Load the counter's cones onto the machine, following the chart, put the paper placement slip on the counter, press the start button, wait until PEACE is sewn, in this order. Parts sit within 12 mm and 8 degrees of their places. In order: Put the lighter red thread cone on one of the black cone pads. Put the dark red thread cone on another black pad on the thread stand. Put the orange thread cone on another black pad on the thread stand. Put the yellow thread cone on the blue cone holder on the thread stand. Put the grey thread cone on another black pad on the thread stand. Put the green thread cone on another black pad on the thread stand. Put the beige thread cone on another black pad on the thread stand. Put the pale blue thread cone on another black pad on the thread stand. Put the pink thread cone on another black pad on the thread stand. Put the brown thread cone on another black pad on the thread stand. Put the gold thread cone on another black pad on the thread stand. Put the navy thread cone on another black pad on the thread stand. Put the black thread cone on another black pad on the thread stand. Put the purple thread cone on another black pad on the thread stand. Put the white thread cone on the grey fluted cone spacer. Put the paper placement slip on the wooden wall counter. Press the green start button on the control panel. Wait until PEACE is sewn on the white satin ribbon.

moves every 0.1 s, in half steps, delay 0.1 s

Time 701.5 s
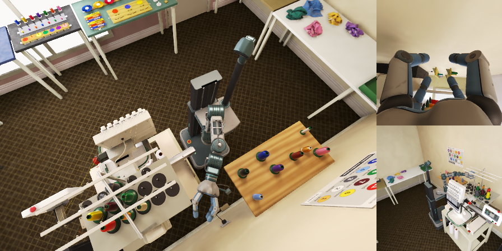C568 R520738229477510403430429509068t500456658i543500657m500543657r457500658e539737363

R616558499503458498500
R614558503504458500500
R614560507503460501500
R615562512503460501500e485498491
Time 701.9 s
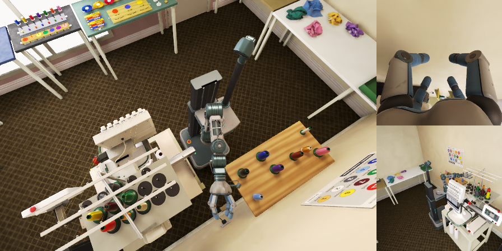C568 R545751229506512401431429487068t500456658i543500657m500543657r457500658e537737366

R615562516503460501500e485498484
R610564519503462501500
R612564523503464501500
R612564525504464500500
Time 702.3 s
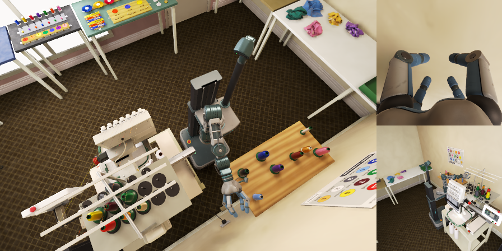C568 R570764233533514406437429468068t500456658i543500657m500543657r457500658e535737363

R611564531503464501500
R607564536503466501500
R608564537503466501500
R603564538503468501500
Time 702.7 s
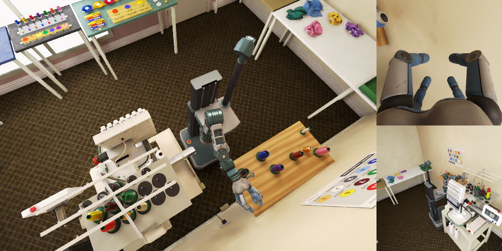C568 R594778240555516418447430452068t500456658i543500657m500543657r457500658e537737356

R590556537501472502500
R576546532501476502500
R557534525501482502500
R539524515502488499500
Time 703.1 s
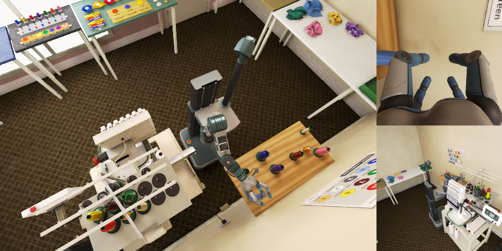C568 R612789248569517430458430442068t500456658i543500657m500543657r457500658e541737346

R520512509502494499500
hold
hold
hold
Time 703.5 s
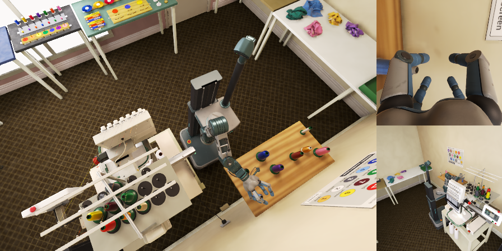C568 R616791250572517432460431440068t500456658i543500657m500543657r457500658e542738343

hold
R500500500
R498502501
R497514502
R493530507
R493542507
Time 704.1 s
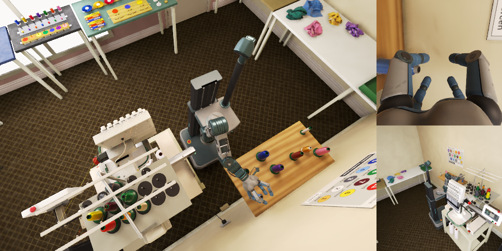C568 R616792250572517432460431440068t500456658i543500657m500543657r457500658e542738342

R493548504498500501500
R497546502
R498540501
R501530502
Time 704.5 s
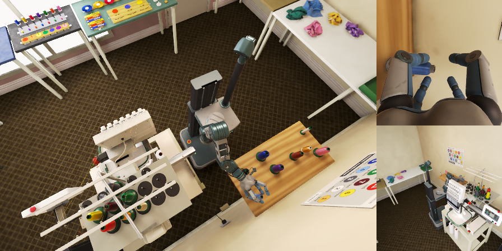C568 R614802251571517432461430440068t500456658i543500657m500543657r457500658e543740336

R500520500
hold
hold
hold
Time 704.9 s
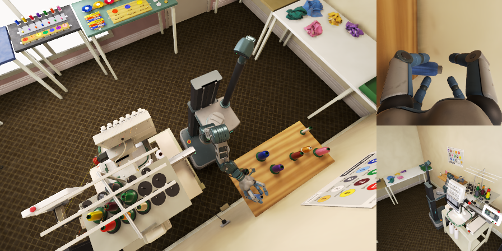C568 R614806251572517432461430440068t500456658i543500657m500543657r457500658e544742332

Rt500512500i488500500m500489500r512500500
hold
Rt500512500i488500500m500488500r512500500
Rt500503500i488500500m500488500r502500500
Rt500503499i498500500m500499500r504500499
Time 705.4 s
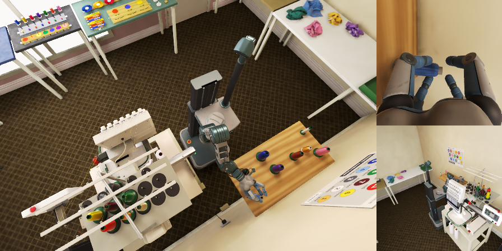C568 R614806251572517432461430440049t500466658i533500657m500533657r464500658e544742333

Rt500506497i495500497m500496498r511500496
Rt500510496i492500495m500492496r517500494
Rt500511496i489500495m500489495r519500493
hold
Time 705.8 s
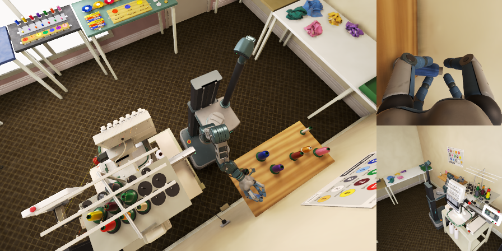C568 R614806251572517432461430440041t500467657i526500655m500527656r465500658e544742333

Ri496500498
Rm500498498
hold
hold
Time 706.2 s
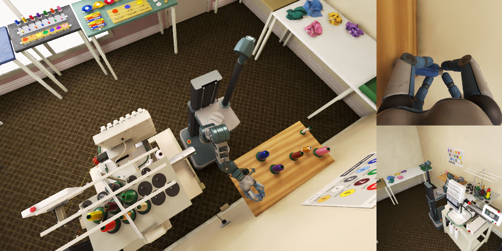C568 R614806251572517432461430440035t500467657i520500653m500522653r466500658e544742333

R500492500
R500482500
R501470502
R501456502i499500500m499498500
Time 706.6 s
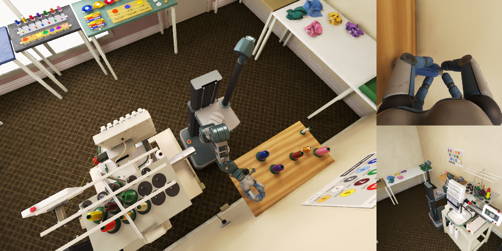C568 R614804251572517432461430440035t500468657i520500653m500522653r466500658e543741334

R501440502
R500428500
R500418500
R500414500
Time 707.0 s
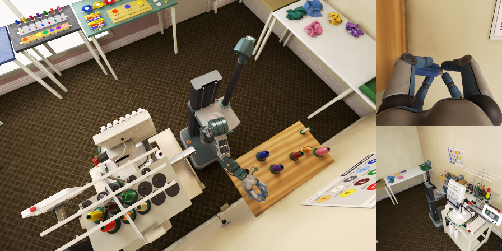C568 R614795251572517432461430440035t500468657i520500653m500522653r466500658e542738343

R500418500e482494545
R500426500
R498442501
R500460500
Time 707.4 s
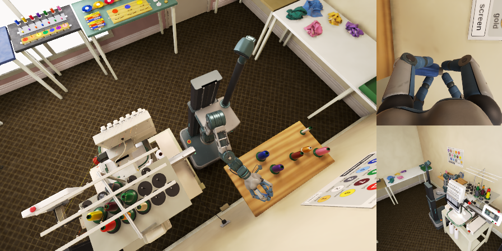C568 R614776251571518432461430440035t500468657i520500653m500522654r466500658e538737353

R502480499i498499499m499499499
Ri498499499m499499499
R500500500i498499499m499499499r518499493
Ri498499499m499498500r518499493
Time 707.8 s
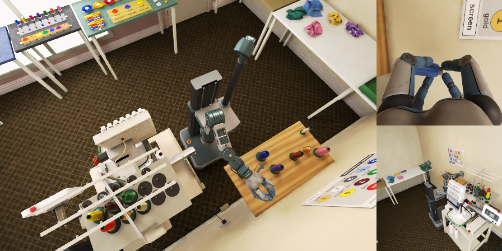C568 R614770251571518432461430440036t500468657i520500653m500522653r466500658e538737355

Ri498499499m499498500r518499493
Ri498499499m498498500r518499493
Ri498499499m498499499r518499493
Ri498499499m498499499r518499493
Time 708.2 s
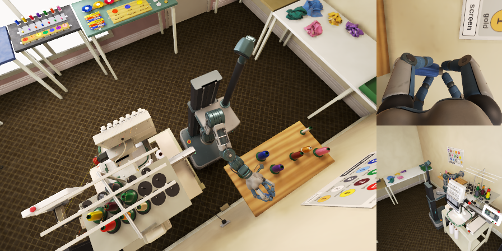C568 R614770251572517432461430440035t500468657i520500653m500522654r466500658e538737355

R500502500i498499499m498499499r518499493
Ri498499499m498499500r518499493
Ri498499499m498499500r518499493
Ri498499499m498499500r518499493
Ri498499499m498498499r518499493
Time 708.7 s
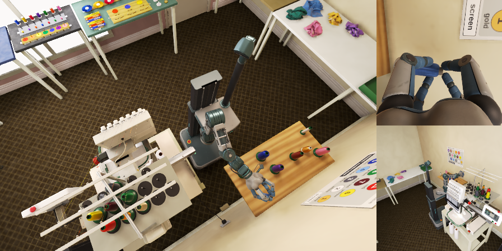C568 R614771251572517432461430440036t500468657i520500653m500522654r466500658e538737355

R492494498500502500500i498499499m498498499r518499493
R479486497501506502500i498499499m498498499r518499493
R458474494503512501500i498499499m498499500r518499493
R437462491504516502500i498499499m498499500r518499493
R416452485502522503500i498499499m498499500r518499493
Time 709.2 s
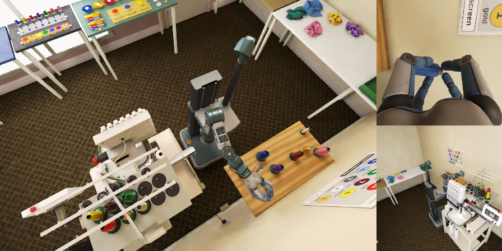C568 R610768250568518429458430442036t500468657i520500653m500522653r466500658e537737358

R398444483502528503500i498499499m498499500r518499493
R387438483501530502500i498499499m498499499r518499493
R382438483501532502500i498499499m498499499r518499493
R382440483501534502500i498499499m497499499r518499493
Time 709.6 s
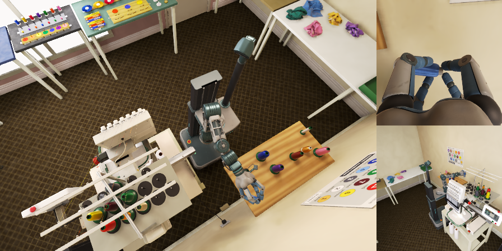C568 R589757247554521419450430449036t500468657i520500653m500522654r466500658e533737367

R383440485500534500500i498499499m497499500r518499493
R381440489497534499500i499499499m497499500r518499493
R379440493498534501500i499499499m497499500r518499493
R381442496498534501500i499499499m497499500r518499493e496500512
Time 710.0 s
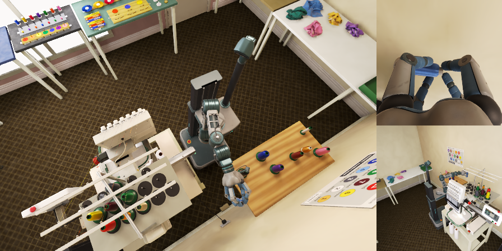C568 R563744243533521408439430462036t500468657i520500653m500522654r466500658e533738374

R382442498498534501500i498499500m497499500r518499493
R380444502497536499500i498499500m497499500r518499493
R379446504497536499500i498499500m497499500r518499493
R381446508498536501500i499499499m497499499r518499493
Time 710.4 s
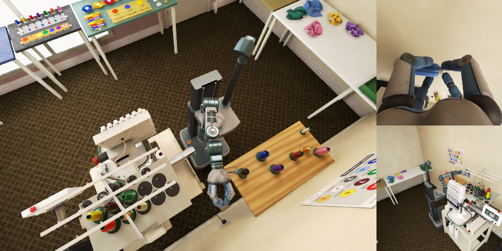C568 R537732243509520402432430479036t500468657i520500653m500523654r466500658e533738376

R379448512498536501500i499499499m497498499r518499493
R378452514498536501500i499499499m497499499r518499493
R378454517498536501500i499499499m497499500r518499493
R377456520498536501500i499499499m497499500r518499493
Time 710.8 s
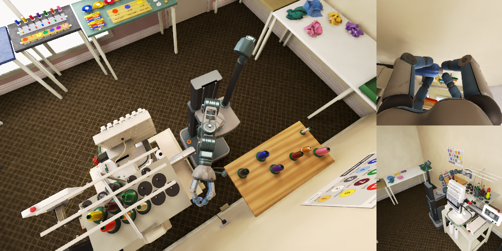C568 R511721245484519403429429498036t500468657i520500653m500522654r466500658e534738373

R378460524498536501500i499499500m497499500r518499493
R383466526498536501500i499499500m497499500r518499493
R391470527498532501500i499499500m497499500r518499493
R396476527499530503500i498499499m497499499r518499493
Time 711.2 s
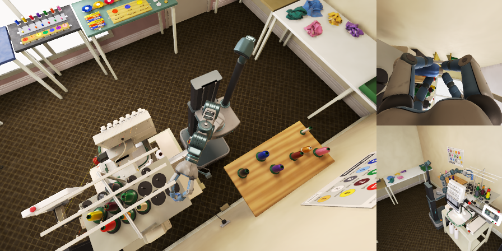C568 R484713250460519410431429516036t500468657i520500653m500522654r466500658e533737367

R392482532501532502500i498499499m497499499r518499493
R389486534500532500500i499499499m497499499r518499493
R388490537500534500500i499499500m497499500r518499493
R386496541500534500500i499499500m497499500r518499493
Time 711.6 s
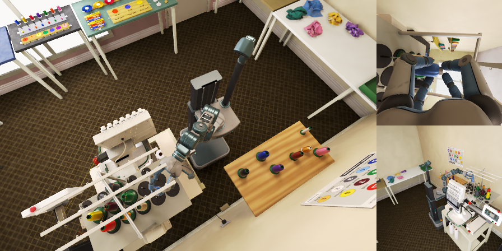C568 R461709257441519422437429530036t500468657i520500653m500522654r466500658e530736359

R394504538502530499500i499499500m497499500r518499493
R399508535502528499500i499499499m497499499r518499493
R406512532500526500500i499499499m497499499r518499493
R424514526500522500500i499499499m497499499r518499493
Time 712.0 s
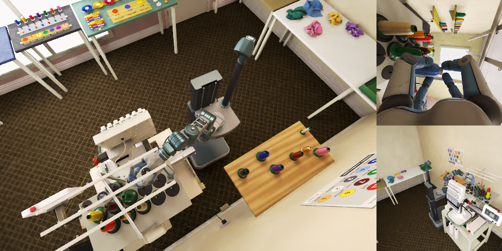C568 R437709266425520437444429543036t500468657i520500653m500522654r466500658e524737351

R445510521500518500500i499499500m497499500r518499493
R468506513500512500500i499499500m497499500r518499493
R488502503i499498500m497499500r518499493
Ri499498500m497499500r518499493
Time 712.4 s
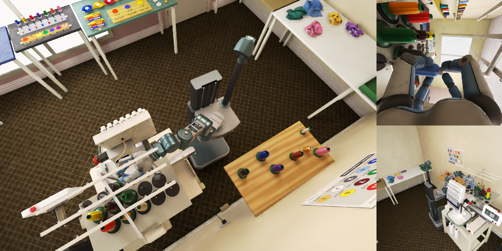C568 R424712270418521447450429549036t500468657i520500653m500523654r466500658e520739345

Ri499498500m497499500r518499493
Ri499498499m496499500r518499493
Ri499498499m496499500r518499493
Ri499498499m496499499r518499493
R501504502i499498500m496499500r518499493
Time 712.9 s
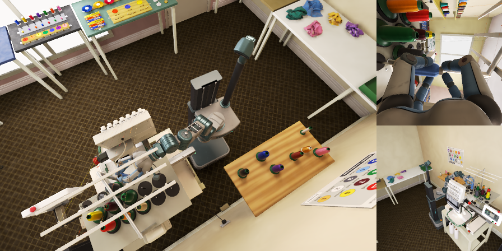C568 R424711270418521447450429550036t500468657i520500653m500523654r466500658e519739345

R503510501i499498500m496499500r518499493
R503516501501498502500i499498500m496499500r518499493
R503520501i499498499m496499499r518499493
R501526502500500500500i499498499m496499499r518499493
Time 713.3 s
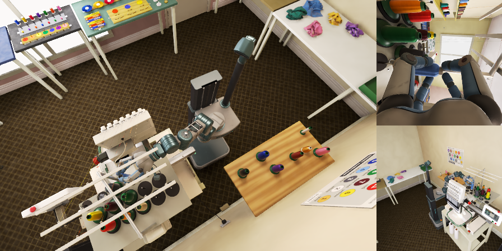C568 R424714270418520447451428549036t500468657i520500653m500522654r466500658e521739347

R502532499i499498499m496499499r518499493
R502536499i499498500m496499500r518499493e505496523
R500540500i499498500m496499500r518499493
R499540503i499498500m496499500r518499493
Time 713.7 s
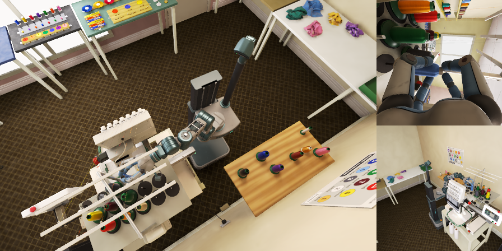C568 R425721270418520447451428549036t500468657i520500653m500522654r466500658e523738351

R502540499t499509497i499498499m496499499r518499492
R502534499i499498499m496499499r518499492
R498528501i499498500m496499500r518498493
R499520503i499498500m496499500r518498493
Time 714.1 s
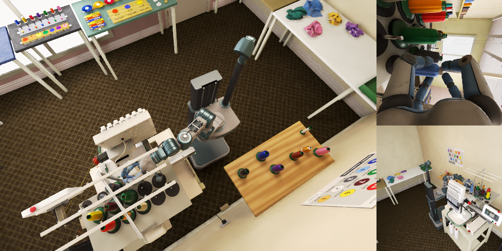C568 R425729270418520447451428549036t500467657i520500653m500522654r466500657e524737355

R501514502i499498500m496499500r518498493
R500508500i499498499m496499499r518498493
Ri499498499m496499499r518498493
Ri499498499m496499499r518498493
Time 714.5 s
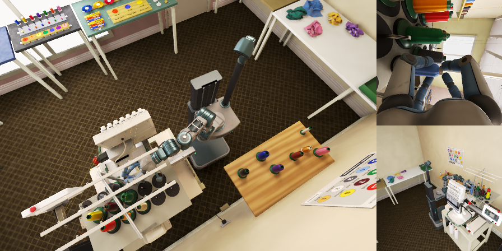C568 R424732271418520447451428549036t500467657i520500653m500522654r466500657e525737356

Ri499498500m496499500r518498493
Ri499498500m496500500r518498493
Rt500507498i499499500m497500500r514499495
Rt500502500i500499500m499500500r505500499
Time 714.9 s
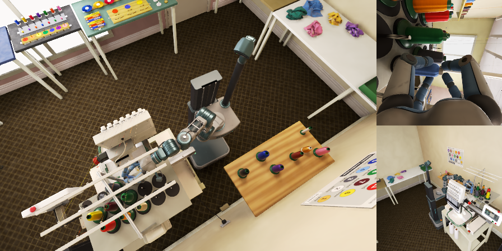C568 R424732271418520447451428549036t500467657i520500653m500523654r466500657e525737356

Rt500499500i501500500m500501500r499500500
Rt500497500i503500500m500503500r497500500
Rt500495499i505500500m500505500r495500499
Ri505500500m500505500
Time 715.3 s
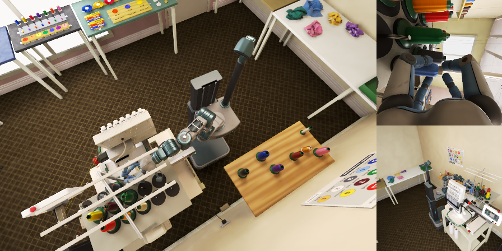C568 R424731271418520447451428549040t500465658i522500653m500524654r463500658e525737356

Rr497500500
Ri505500501m500504501r501500500
Ri508500502m500507502
Ri510500503m500508502
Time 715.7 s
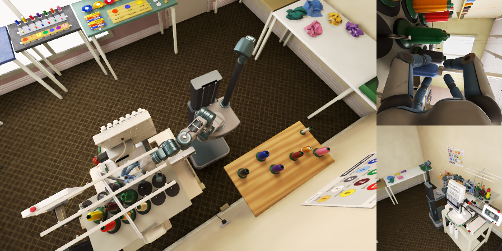C568 R424732271418520447451428549048t500461657i526500653m500528654r460500657e525737356

Ri509500503m500507502
Rt500500501m500505502
Ri504500502
Rm500502501
R500492500
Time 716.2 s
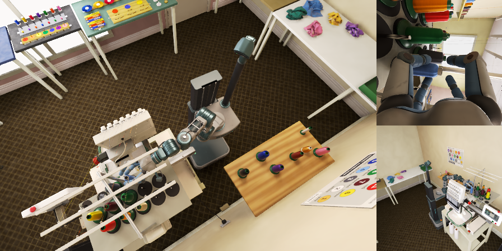C568 R424732271418520447451428549057t500461658i537500657m500537657r462500657e525737356

R500480500
R500460500
R501438502
R516442499500498500500
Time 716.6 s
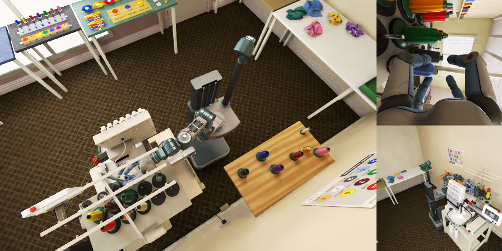C568 R424727270418521447450428549057t500461658i538500658m500538657r462500657e524737354

R543472496502492499500
R571494495502486499500
R589504495502482496500
R604506492502478496500
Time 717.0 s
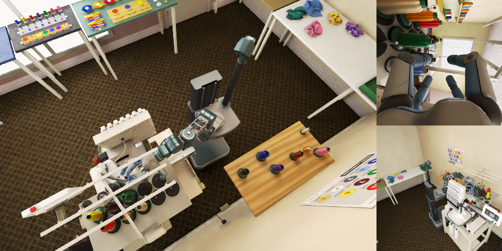C568 R432720270421521443447428546057t500461658i538500658m500538657r462500657e527737355

R618510488504474495500
R627510487506472494500
R629510486506472494500
R625514483506472494500e522510545
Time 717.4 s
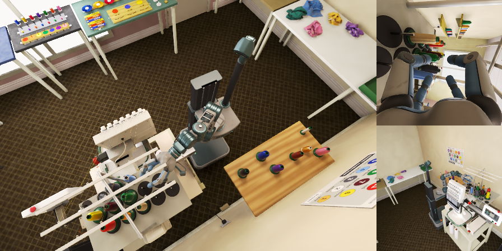C568 R457722267433525430438429534057t500461658i538500658m500538657r462500657e536737366

R622514483504472495500
R622514486504470495500
R628514484505468497500
R631516485505468497500t500489500i512500500m500512501r488500501
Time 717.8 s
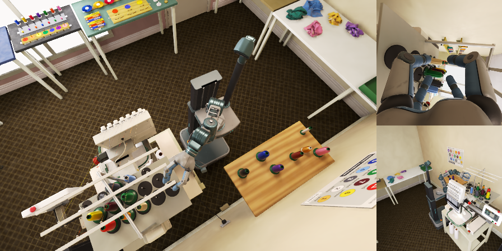C568 R484725264449529419431430519057t500461658i538500658m500538657r462500657e541739375

R632516486505468497500t500487500i513500500m500514501r486500501
R631518489505466497500i512500500m500512500r488500500
R631520489506466498500
R629520493506466498500
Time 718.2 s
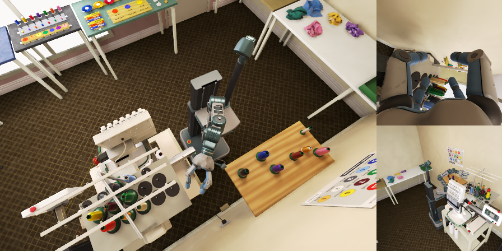C568 R512729261470532410427431500080t500450658i549500658m500549658r451500658e543742381

R632520493505466497500
R629522497503466498500
R629524500504466500500
R630524502504466500500
